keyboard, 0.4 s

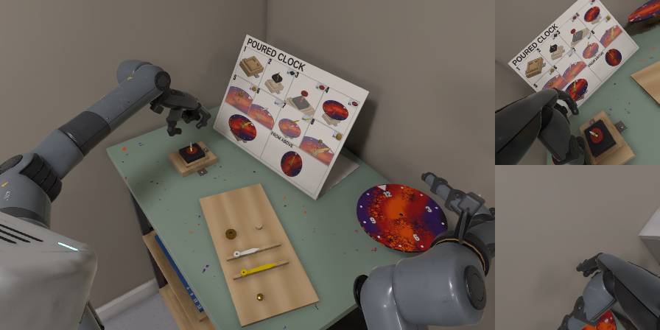R 319 430 411, 5 16 99, 97 21 -9, 96, tips 17 -13 122, 29 106 123, 6 107 125, -18 107 121. L -168 676 871, 0 100 0, -83 0 -56, 24, tips 17 -18 108, 26 -74 109, 6 -44 75, -13 -40 67. Camera 783, -1 68 73, 100 1 0

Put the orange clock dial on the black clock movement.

L> r3 z2 thumb 0 2 4 index 0 -4 7 middle 0 0 6 ring 0 1 2
